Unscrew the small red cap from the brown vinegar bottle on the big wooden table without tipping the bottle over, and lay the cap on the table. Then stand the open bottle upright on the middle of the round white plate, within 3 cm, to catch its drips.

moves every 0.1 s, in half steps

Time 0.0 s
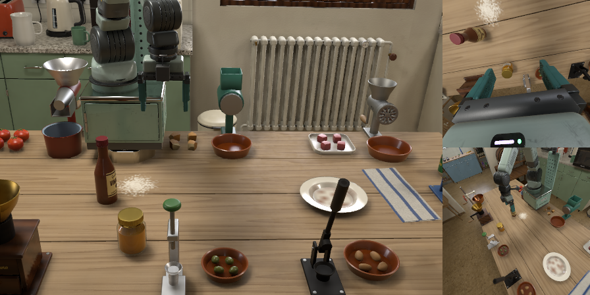C527 R467618533500600500600500505094e434518596

hold
R495502502500508500500
R487504505500524500500
R478506509500544500500
R468508511500560500500
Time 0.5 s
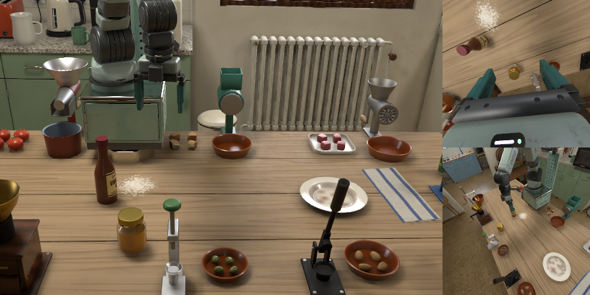C527 R464619535500600500598500481094e434518597

R460512514500574500500
R454514518500586500500
R451514519500588500500
R449514518500590500500
R449514518500590500500
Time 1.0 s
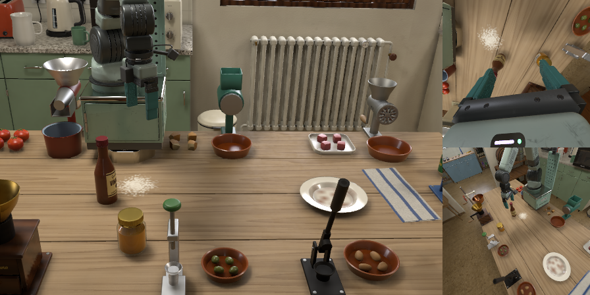C527 R451623539500600500552500415094e431515602

R449514520500588500500
R449514520500588500500
R449516520500590500500
R449516520502590501500
R449518518500588500500
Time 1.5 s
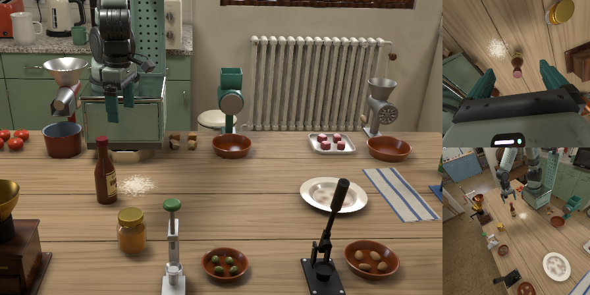C527 R436627545500600500471500404094e428514605

R449522518500590500500
R450524516500590500500
R457528515500588500500
R462534515502590501500
R471534510502584501500
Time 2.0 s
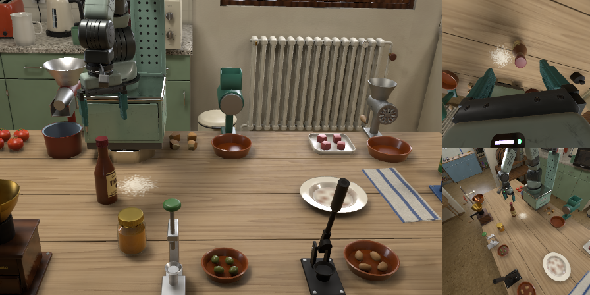C527 R425635549501600500409501459094e427514603

R481532507499578502500
R489528504499566502500
R495522502500548500500
R497514501500528500500e517506488
Re513504495
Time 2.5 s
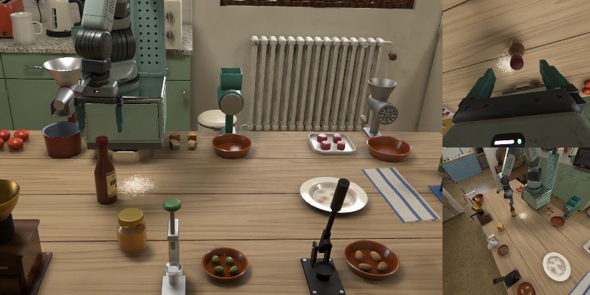C527 R422641550500600500400500505094e432517598

hold
hold
R498512499500500500462
R497524501
R497530501e518514471
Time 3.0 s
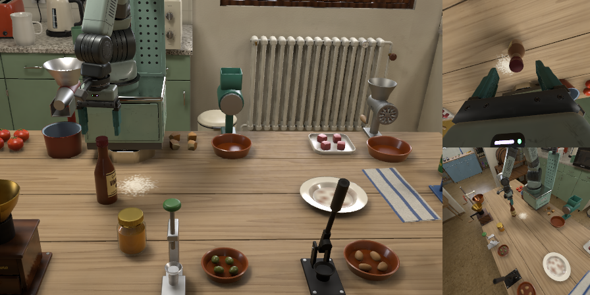C527 R422644550500600500400500505071e433518596

R498532499e519516469
R498528499
R500520500
R500510500
hold
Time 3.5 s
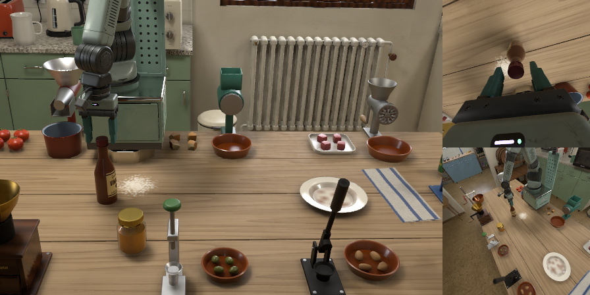C527 R422650550500600500400500504056e436521590

hold
R500500500500500500460
R500500500500500500460
R500500500500500500460
R500500500500500500461
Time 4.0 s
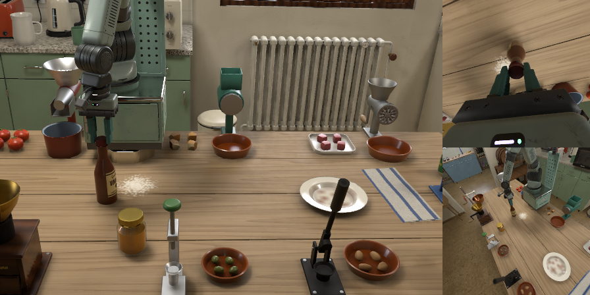C527 R422650550500600500400500504032e436521590

hold
hold
hold
hold
R499506502
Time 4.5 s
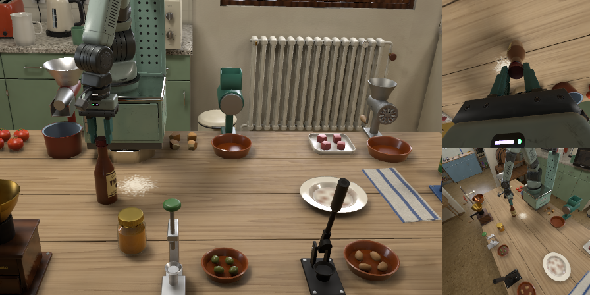C527 R422650550500600500400500504031e436521590

R501512503500498500500
R500514504502494501500
R500518504502490501500
R498518504500482500500
R498520504502472501500
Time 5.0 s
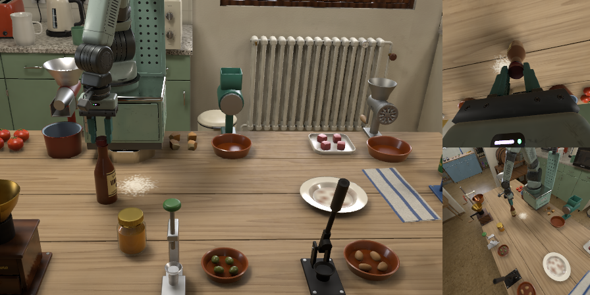C527 R422650550500600500400500495031e435521590

R499520502502464501500
R500500500500504500500
hold
hold
hold
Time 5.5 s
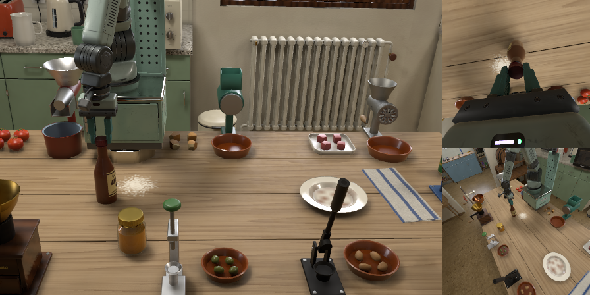C527 R421650550500600500400500494031e435521590

hold
R502506501
R502510501
R502514501500494500500
R502516501500490500500
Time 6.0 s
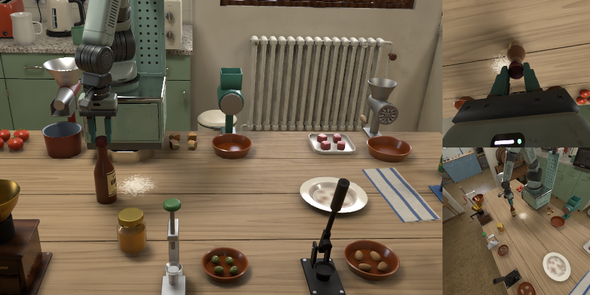C527 R421650550499600500400499492031e435521590

R502516501501480498500
R502518501501470498500
R503518504501464498500
R503518504501462498500
R503518504503460499500
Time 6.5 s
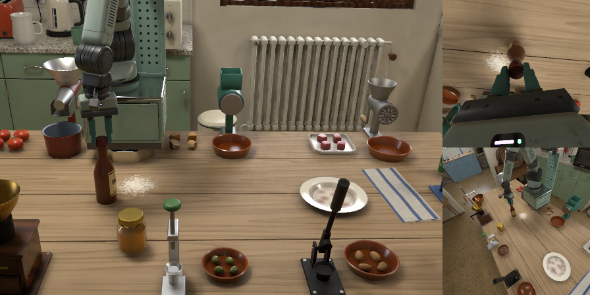C527 R421650550500600500406500465031e433521590

R503518504503460499500
R503518504501460498500
R502518505501460498500
R502518505503460499500
R500518504503460499500
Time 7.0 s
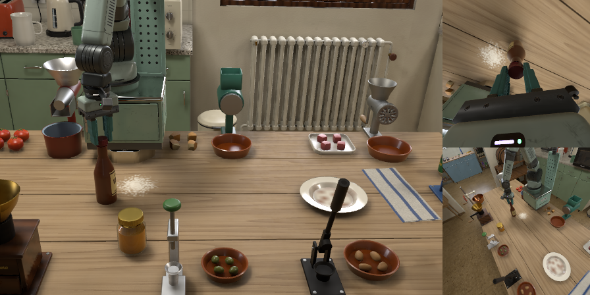C527 R422650550500600500424500434031e430520589

R500518504501460498500
R500516504502462501500
R501514503502462501500
R501514503503466499500
R501512503501478498500
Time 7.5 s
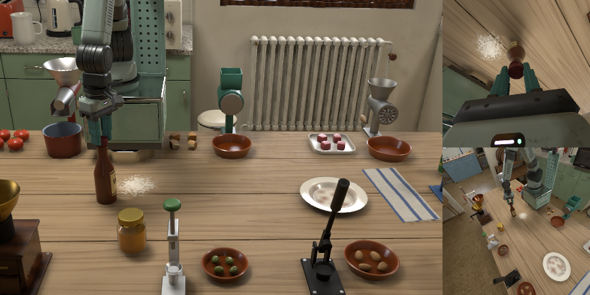C527 R422650550500600500449500414031e428520589

hold
hold
R501512503503474499500
R501512503503446499500
R501512503502422501500
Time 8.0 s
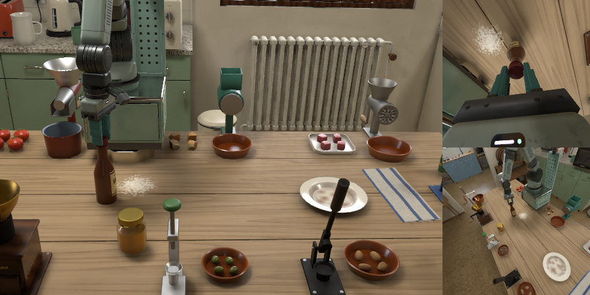C527 R422650550500600500475500403031e426520589

R501510503502406501500
R501510503503396499500
R499510502503394499500
R499510502502394501500
R501510503502396501500
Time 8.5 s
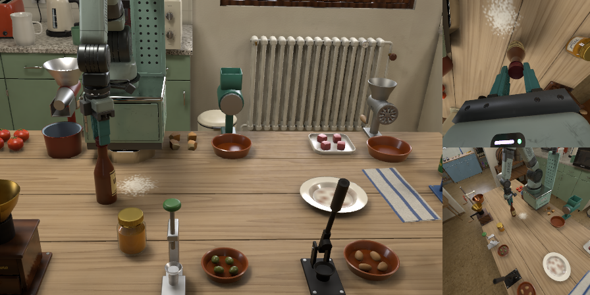C527 R422649550500600500565500424031e420519589

R501510503502398501500e469506490
R499510502502396501500
R499510502500394500500
R499510502500396500500
R499510502502398501500
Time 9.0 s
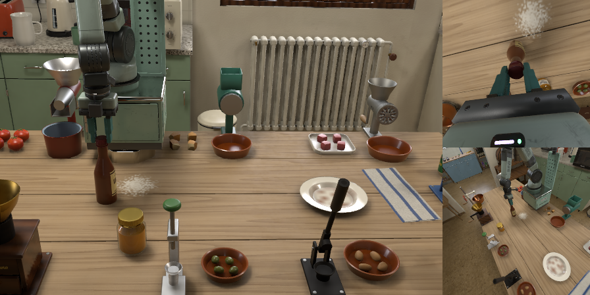C527 R422649550500600500599500510031e412519589

R499510502500396500500
R499510502500394500500
R500510500500396500500
R500510500500394500500
R501510503500396500500
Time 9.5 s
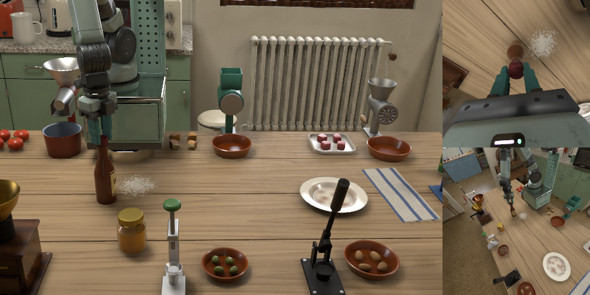C527 R422649550500600501548499588031e405521588

R499510502498396499500
R500510500498394499500
R500510500500394500500
R500510500500398500500
R499510502498398499500
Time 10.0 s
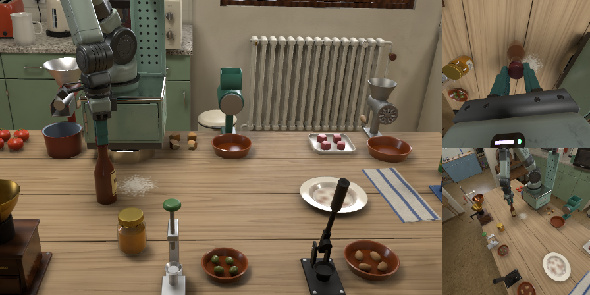C527 R422649550499600501454499589031e396523587

R501510503499400497500e456518490
R499508502501414498500e459518489
R500504500500430500500e468514494
R500496500500462500500
R500486500
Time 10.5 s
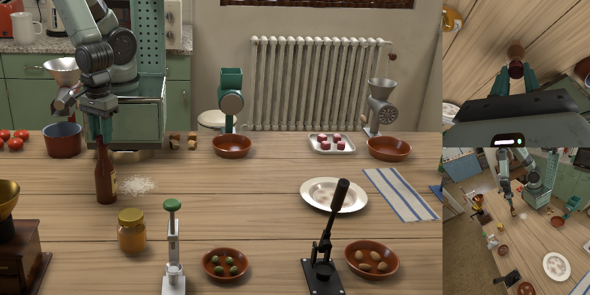C527 R422648550500600500412500548031e388526587

R500470500
R500462500
R500474500
hold
hold
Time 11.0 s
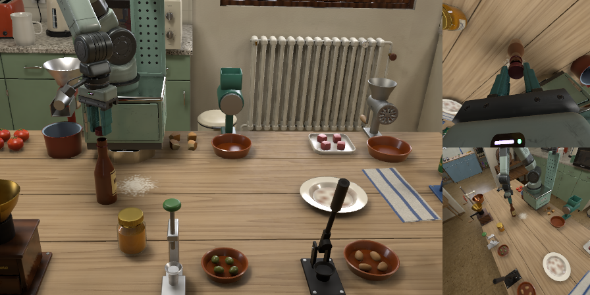C527 R422643550500600500412500548031e388523592

hold
R475500497498506499500
R449502496498512499500
R425510495500520500500
R411520496500526500500
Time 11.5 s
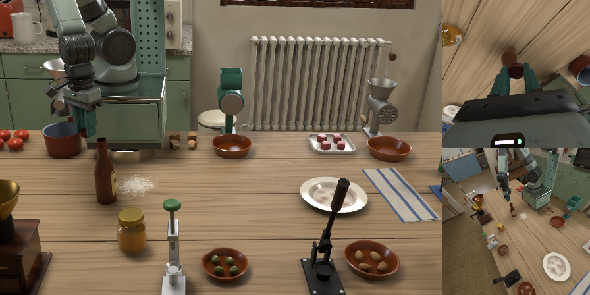C527 R409644549500600500418500558031e384523595

R407538496500528500500
R416558495499528502500
R433576497501530503500
R451588497499530502500
R468600498499530502500
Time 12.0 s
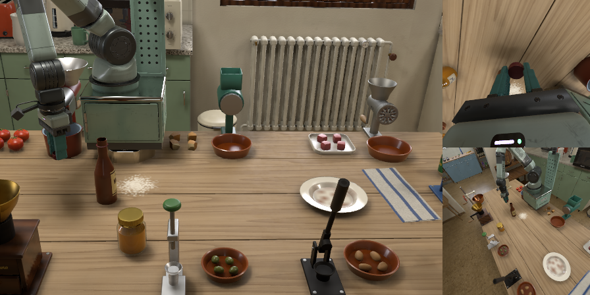C527 R390664548500600500438500578031e374532587

R485604499500528500500
R495604497500528500500
R499602497499528502500e562564392
R502578501499520502500e575550412
R501554503500514500500e531542448
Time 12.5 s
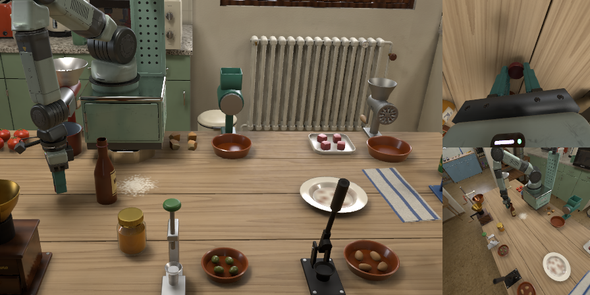C527 R389689549500600500457500590031e385548561

R499542502500510500500e470542484
R501536498
R500530496497504501531
R499518497
R498506499500500500500
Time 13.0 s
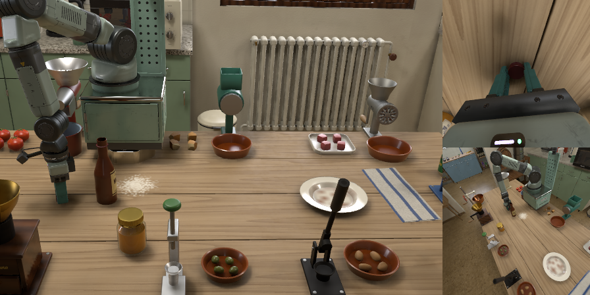C527 R389696548500600500461500592041e376558559

hold
hold
R500498500
hold
hold
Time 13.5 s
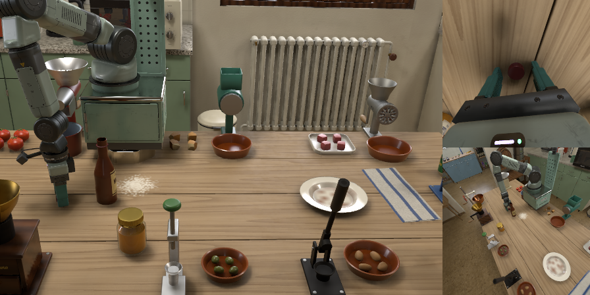C527 R389697548500600500460500592062e376558559

hold
R500480500
R499460502
R502456501501502498500e552452507
R503460499501504498500e509464522
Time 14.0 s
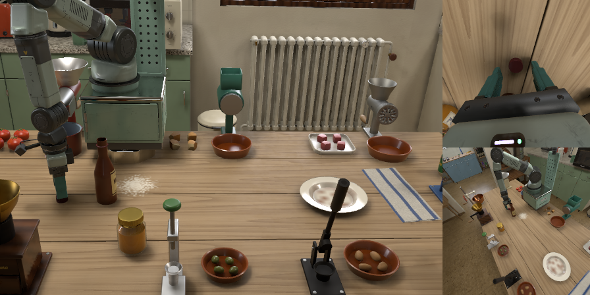C527 R389689548500600500461500592062e384551560

R501464498501504498500e463474540
R499464502502504496500e448480548
R502464501502506496500
R502444501504512491500
R504418502505520485500
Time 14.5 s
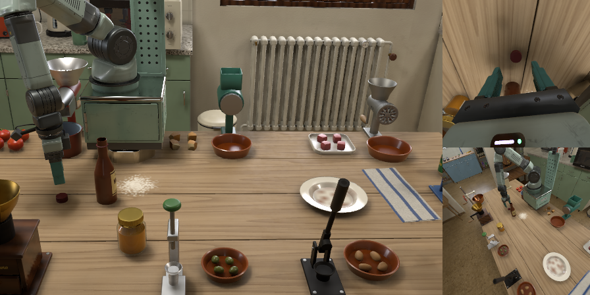C527 R390676549506600502469500595062e372544574

R504402502504526482500
R506400501505528480500
R509400500503528479500
R513400502503528479500
R519400502503528479500
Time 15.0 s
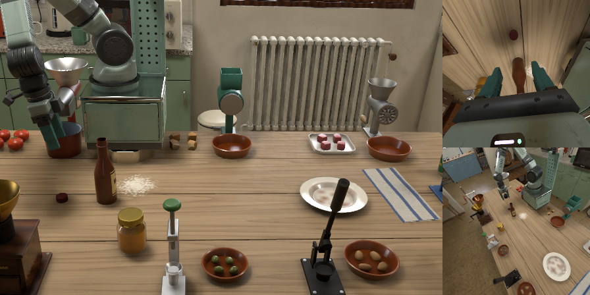C527 R392648549524597501495500600062e363533601

R528404502501528479500
R549426508499526479500
R574448513499528479500
R583484511499526479500
R581516507498524481500
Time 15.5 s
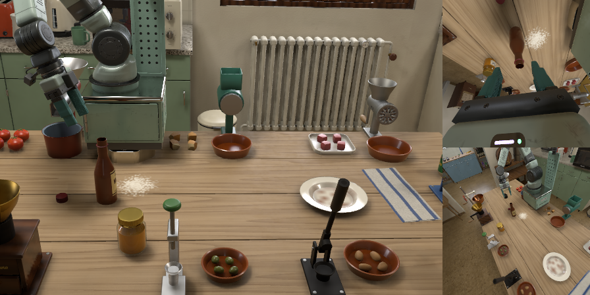C527 R409635551541591492519500598062e368526614

R563532503497518488500
R538532500499510493500
R518522500
hold
R500502500
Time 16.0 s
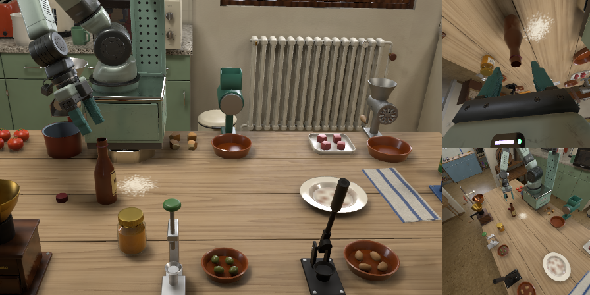C527 R417640551545589488526500597062e366529608

hold
hold
R508514497
R516532494
R522544495
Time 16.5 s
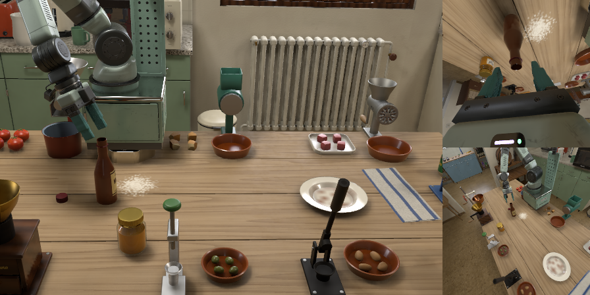C527 R419645551545589488526500597062e366530604

R525548494
R520542494
R516532494
R508518497
R503506499
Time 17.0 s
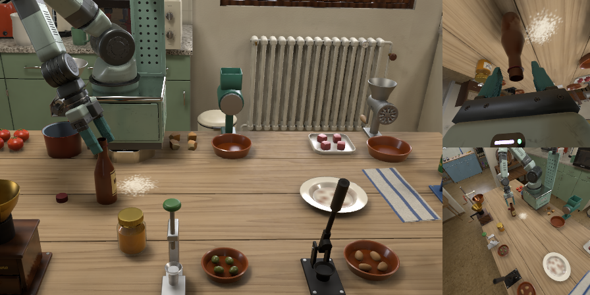C527 R423654550545589488526500597062e366535592

hold
R500500500500500500460
R500500500500500500460
R500500500500500500460
R500500500500500500460
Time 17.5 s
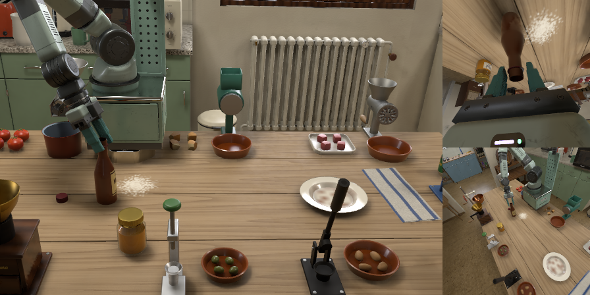C527 R424654550545589488526500597035e366535592

R500500500500500500460
R500500500500500500472
hold
hold
R502480501
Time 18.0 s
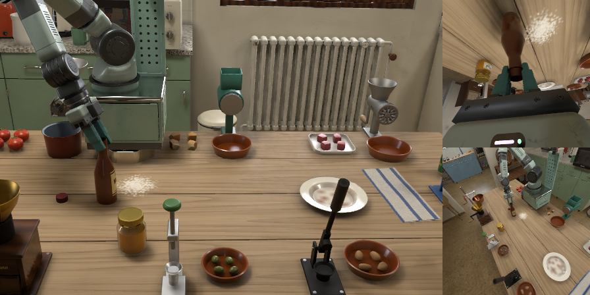C527 R424653550545589489526499597027e366535592

R508458502
R533446500
R561446502
R587464504498502499500
R602486504
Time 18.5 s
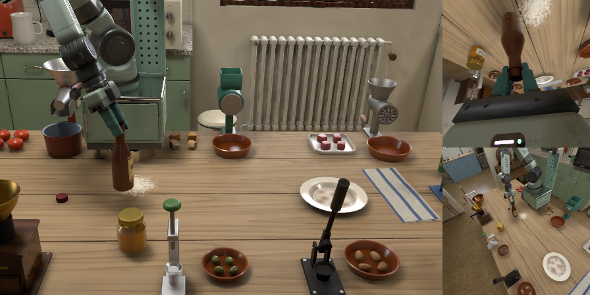C527 R439642550545589488527500596027e376527596

R608498505500502500500
R613498505
R611498504500502500500
R613498505500504500500
R609498503
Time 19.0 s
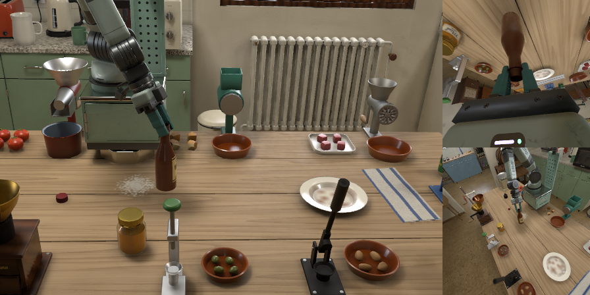C527 R470642551544589487529500596027e401523584

R609498503500502500500
R611496504498502499500
R610496506498504499500
R613498505
R615498506500502500500
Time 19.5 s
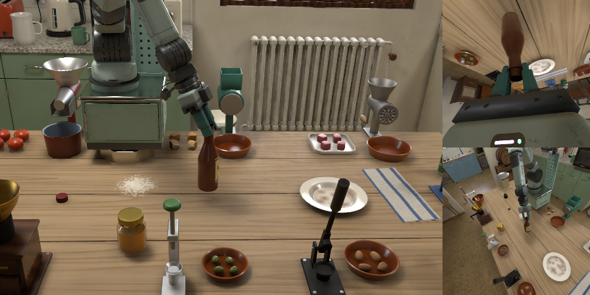C527 R500642552544589485531500595027e429524582

R612496507500502500500
R612496507500502500500
R610498506498504499500
R614498507
R612496507500502500500
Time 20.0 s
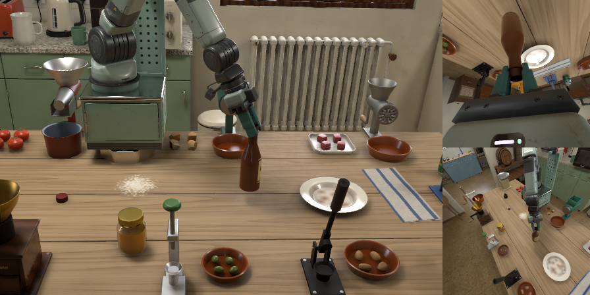C527 R530642553543589484534500594027e455529589

R612496507500502500500
R612498507499502497500
R613498505499504497500
R609496503
R610496506498502499500
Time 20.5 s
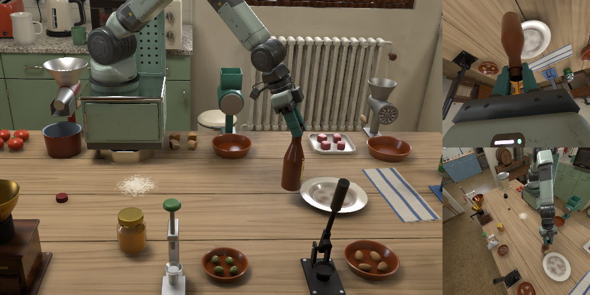C527 R561642555542589483537500593027e476540595

R609496503
R608498505499502497500e566572520
R605500503
R599506505
R566516500
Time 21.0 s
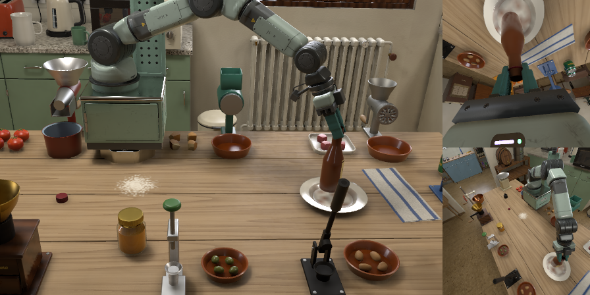C527 R589644556542589483538500593027e494561599

R536524499
R514514498
hold
R500496500
hold
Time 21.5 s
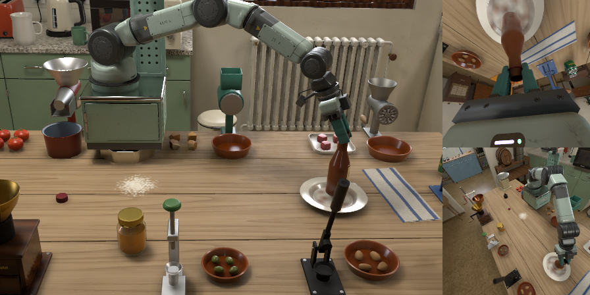C527 R592647556543589482538500593027e497567599

R500500500
R494512504
R489524508
R492526507
R496520505
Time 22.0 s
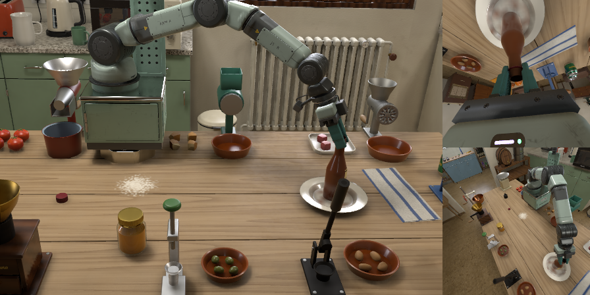C527 R590652557543589482538500593027e497567599

R499510502
hold
hold
R500504500502500501528
hold
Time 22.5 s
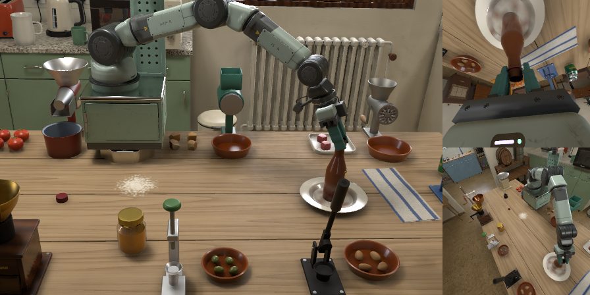C527 R590653557542589483538500593038e497568599

R500504500500500500500
hold
hold
hold
R495488502500500500525
